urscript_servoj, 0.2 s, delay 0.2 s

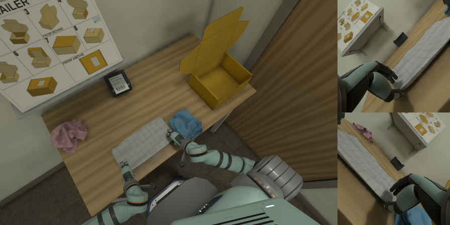R joints -5 27 -32 130 1 -70 62, 377 -163 30, 32 2 -95, 94 6 32, 28, tips 13 19 105, 17 60 106, 3 59 105. L joints 46 43 -86 126 18 -106 130, 380 92 29, 32 -2 -95, -94 7 -32, 28, tips 13 -19 104, 18 -60 105, 4 -58 105. Torso joints 260. Base. Camera 196 24 897, 32 -28 -91, -60 -80 3
servoj([-0.0926, 0.4715, -0.5538, 2.2627, 0.0196, -1.2287, 1.0793]) # right
rq_move(165) # right
set_thumb([0.013, 0.019, 0.105]) # right
set_index([0.017, 0.060, 0.106]) # right
set_middle([0.003, 0.059, 0.105]) # right
servoj([0.7966, 0.7502, -1.5071, 2.2026, 0.3101, -1.8513, 2.2755]) # left
rq_move(167) # left
set_thumb([0.013, -0.019, 0.104]) # left
set_index([0.018, -0.060, 0.105]) # left
set_middle([0.004, -0.058, 0.105]) # left
set_torso([0.260])
set_base([0.000, 0.000, 0.0000])

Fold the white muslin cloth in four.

servoj([-0.1001, 0.4672, -0.5536, 2.2797, 0.0332, -1.2508, 1.0746]) # right
rq_move(152) # right
set_thumb([0.013, 0.016, 0.105]) # right
set_index([0.017, 0.061, 0.106]) # right
set_middle([0.004, 0.062, 0.105]) # right
servoj([0.7884, 0.7518, -1.4957, 2.2222, 0.3316, -1.8674, 2.2688]) # left
rq_move(154) # left
set_thumb([0.013, -0.017, 0.104]) # left
set_index([0.017, -0.062, 0.105]) # left
set_middle([0.004, -0.061, 0.105]) # left
set_base([0.000, 0.000, 0.0001])
